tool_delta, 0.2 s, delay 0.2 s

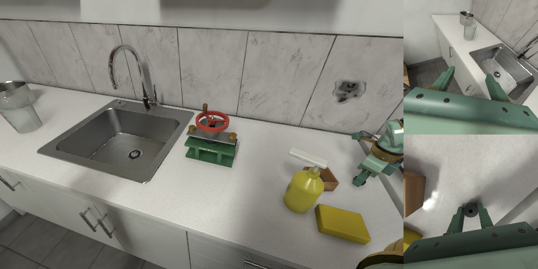R 546 500 384, 0 100 1, 84 0 54, 31. L -478 228 209, -46 50 73, 84 -1 54, 72. Base. Head -28 38. Camera 1398, 0 62 79, 100 0 0

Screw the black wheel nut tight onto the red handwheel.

R500500463500500500492 L500500500 B500500500
